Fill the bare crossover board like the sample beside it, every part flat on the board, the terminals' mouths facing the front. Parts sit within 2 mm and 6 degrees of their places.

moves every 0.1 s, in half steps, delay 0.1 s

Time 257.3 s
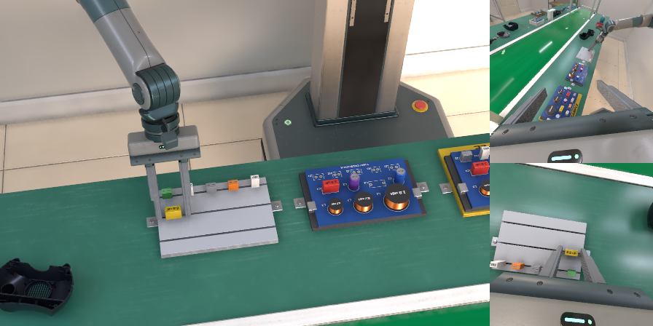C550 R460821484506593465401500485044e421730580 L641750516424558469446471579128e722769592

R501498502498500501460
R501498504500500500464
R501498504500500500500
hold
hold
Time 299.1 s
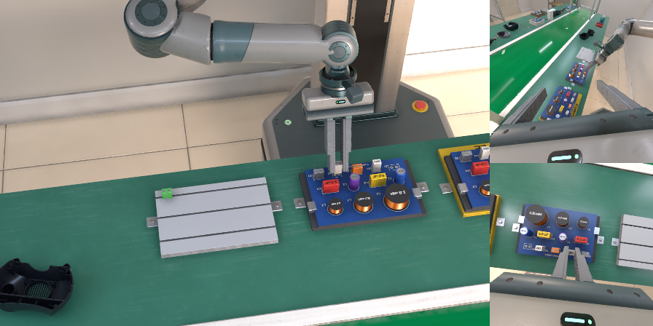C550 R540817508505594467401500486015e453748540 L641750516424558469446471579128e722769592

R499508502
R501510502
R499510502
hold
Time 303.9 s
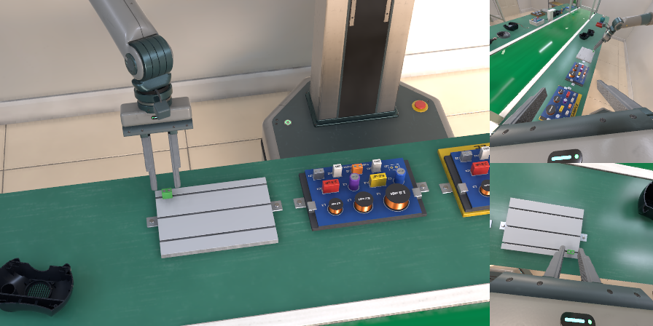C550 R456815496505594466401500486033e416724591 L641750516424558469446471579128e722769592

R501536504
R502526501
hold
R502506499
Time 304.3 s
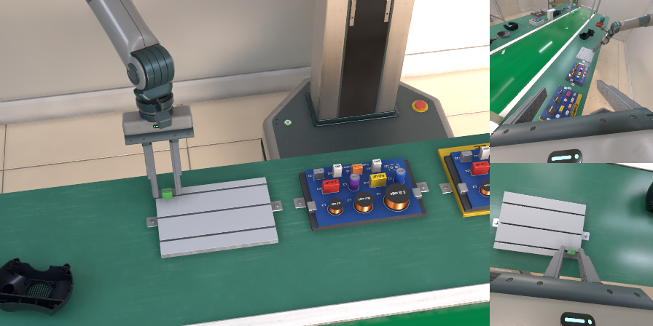C550 R456821496505594466401500485033e417725590 L641750516424558469446471579128e722769592

hold
hold
R501498502
R501498502499500498467
hold
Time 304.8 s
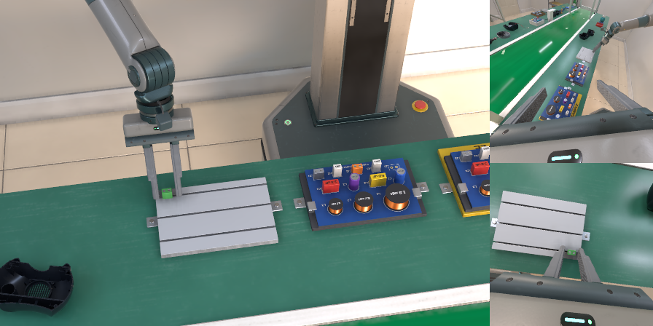C550 R456821496505594466401500485033e417726589 L641750516424558469446471579128e722769592

hold
hold
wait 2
R501488502
R501474502
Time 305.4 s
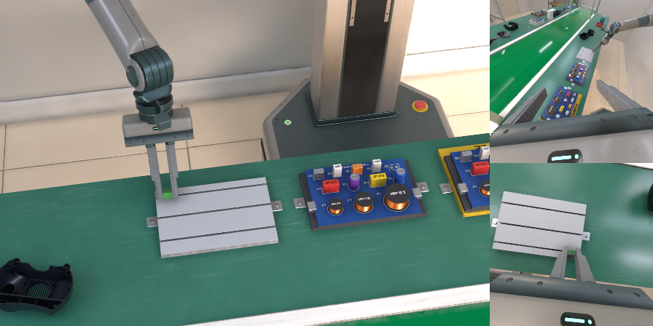C550 R456821496505594466401500485019e417726590 L641750516424558469446471579128e722769592

R503452503
R505432503
R524428506
R552434509
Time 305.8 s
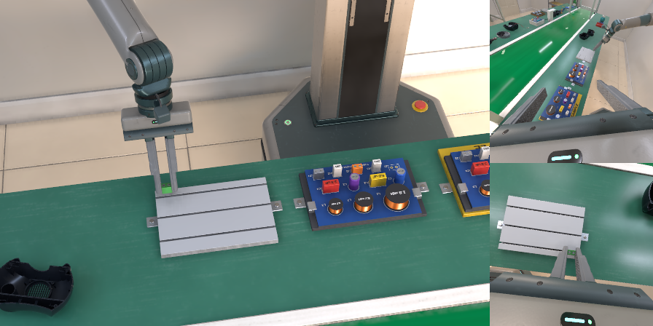C550 R456816496505594466401500486019e416724591 L641750516424558469446471579128e722769592

R587452514
R614472517e513514455
R632486520e521520438
R638492521e528524426
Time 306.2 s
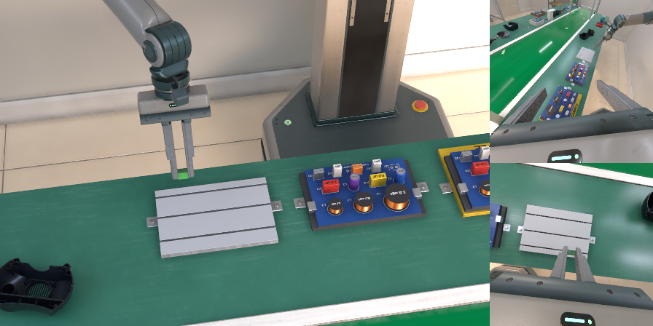C550 R467807498505594466401500486019e417724589 L641750516424558469446471579128e722769592

R641496522e532526419
R641498522e542536410
R643498521e547538404
R643498521e557540397
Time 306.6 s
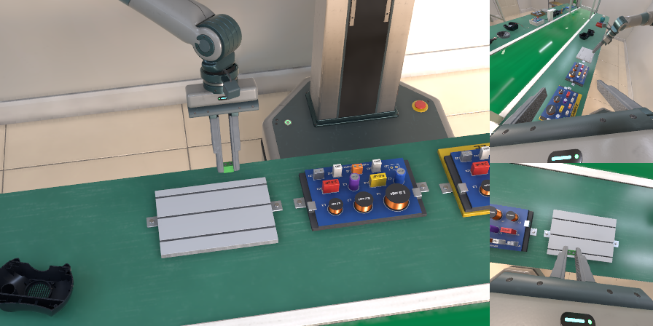C550 R489807501505594466401500486019e421728577 L641750516424558469446471579128e722769592

R643498523
R641498524
R643496521
R641498522
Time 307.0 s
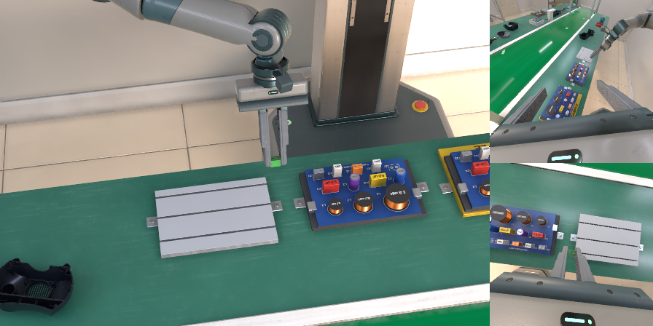C550 R512807504505594466401500486019e431734561 L641750516424558469446471579128e722769592

R641498522e611542389
R643498523e620536391
R643498521
R641498522
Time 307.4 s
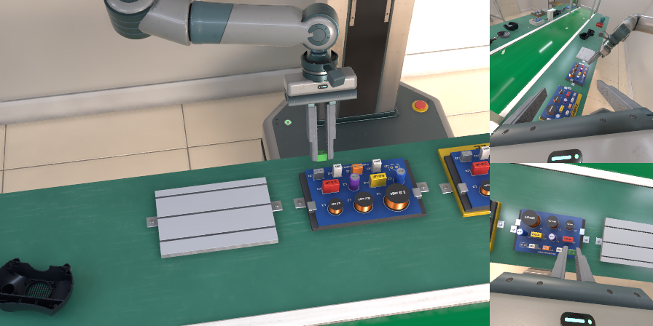C550 R532807507505594466401500486019e448742543 L641750516424558469446471579128e722769592

R636498521
R628502521
R613510519
R591520515e600528463
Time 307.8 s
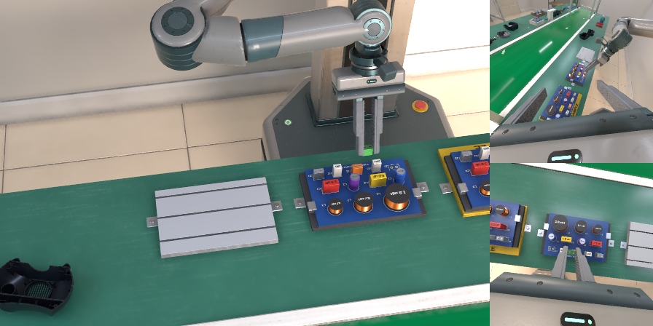C550 R554807510505594466401500485019e469747529 L642750516424558469446471579128e722769592

R563534512e569530481
R535546507e536526494
R514548505e518528505
R502540501
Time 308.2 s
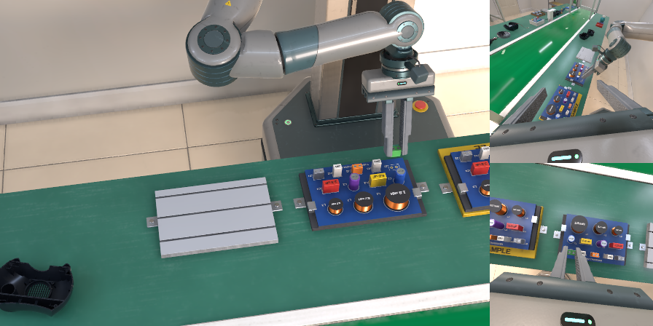C550 R569812512505594466401500486019e482752525 L642750516424558469446471579128e722769592

R501526502
hold
hold
hold
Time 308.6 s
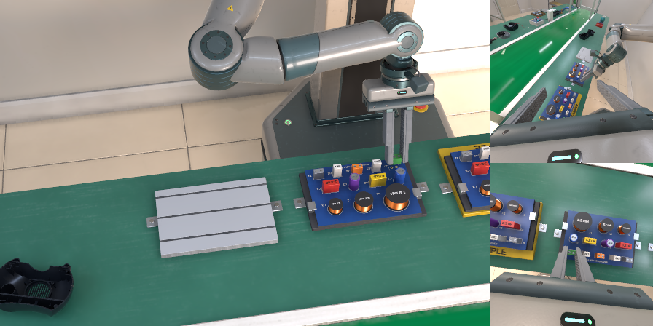C550 R570817512505594466401500485019e482755526 L642750516424558469446471579128e722769592

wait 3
R496500501
hold
hold
R496498501
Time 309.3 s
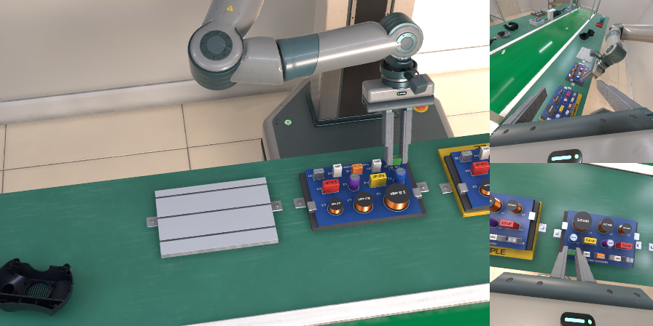C550 R570817512505594466401500485019e482756526 L642750516424558469446471579128e722769592

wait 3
R501502502
R500504500
R500508500
R498508501
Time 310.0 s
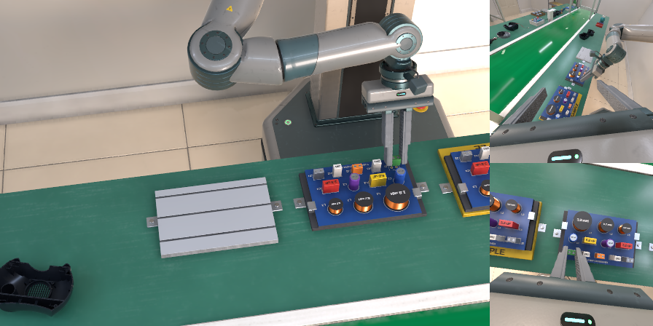C550 R570818512505594466401500485019e482756526 L642750516424558469446471579128e722769592

R499508502
R499508502
R499508502
R498508501
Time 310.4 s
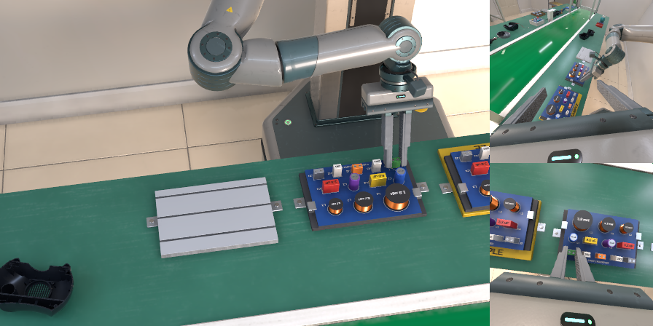C550 R570819512505594466401500485019e482757526 L642750516424558469446471579128e722769592

R498506501
hold
hold
hold
R499500502498500501510
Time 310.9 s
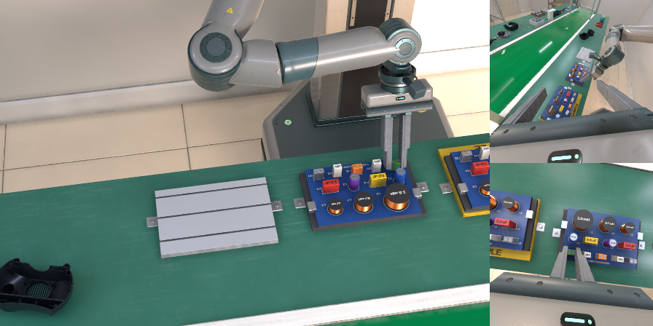C550 R570820512505594466401500485019e482757527 L642750516424558469446471579128e722769592

R499500502498500501508
hold
R499498502500500500500
R499490502
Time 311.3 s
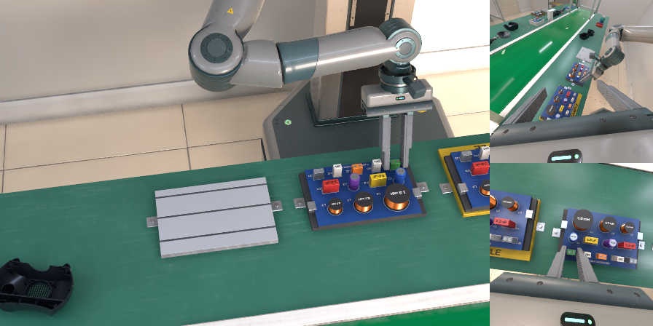C550 R570821512505594465401500485027e482758527 L642750516424558469446471579128e722769592

R499478502
R500454500
R500426500
R498402509e506444478
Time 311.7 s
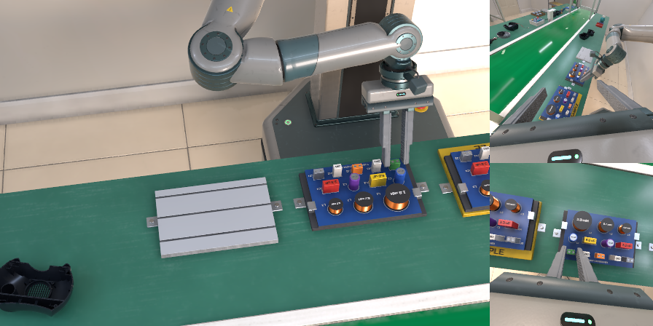C550 R570817512505594465401500485027e482756526 L642750516424558469446471579128e722769592

R496388524
R493390541e512428474
R491402560e515410471
R489420567500500500540e517400472
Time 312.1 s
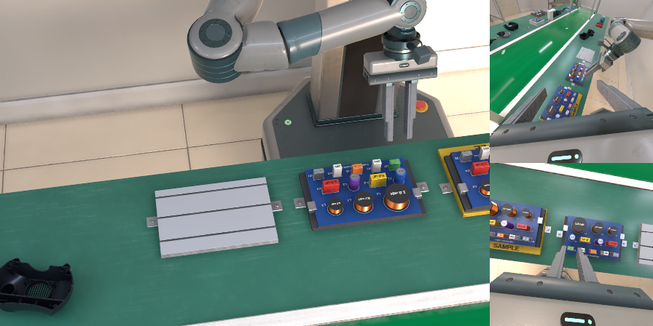C550 R569802515505594465401500485027e483747522 L642750516424558469446471579128e722769592

R489436565500500500540e512402476
R490454555502500501526e512422482
R490468540e512450491
R493482527e505474495
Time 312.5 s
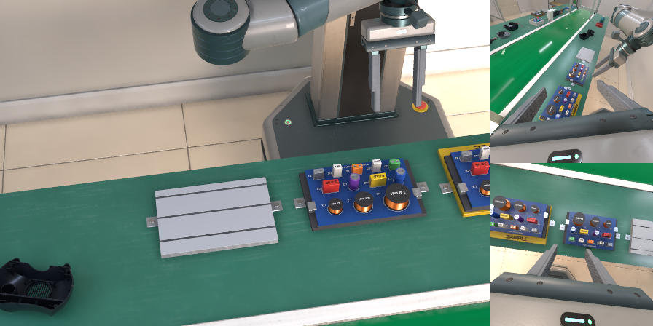C550 R568790525506593465401500485070e486732518 L642750516424558469446471579128e722769592

Re501486498
R498496507500500500500
hold
hold
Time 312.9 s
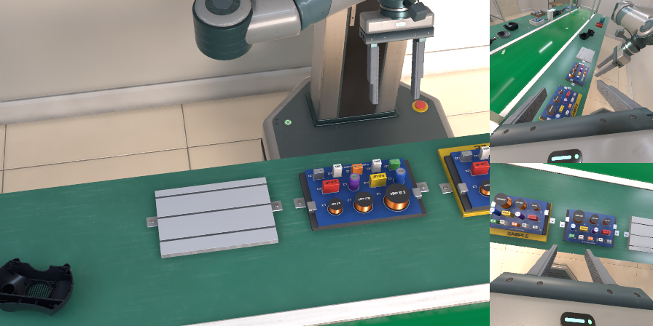C550 R567788528505594466401500485070e487728518 L642750516424558469446471579128e722769592

hold
hold
hold
hold
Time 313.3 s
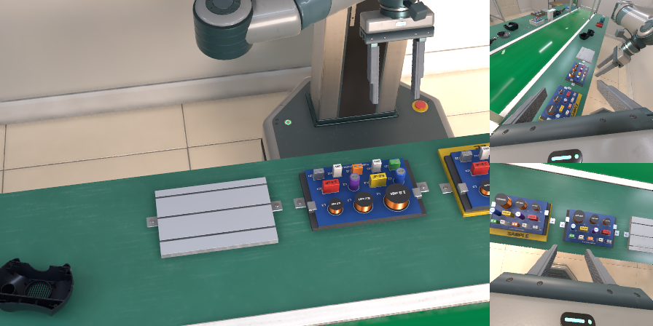C550 R567788528505594465401500485070e487728517 L642750516424558469446471579128e722769592

hold
hold
hold
hold
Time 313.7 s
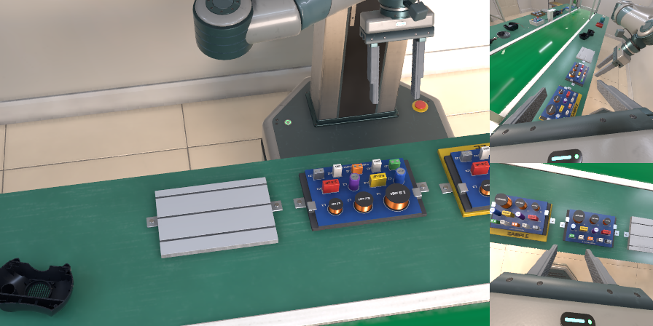C550 R567788528505594465401500485070e487728517 L642750516424558469446471579128e722769592

done
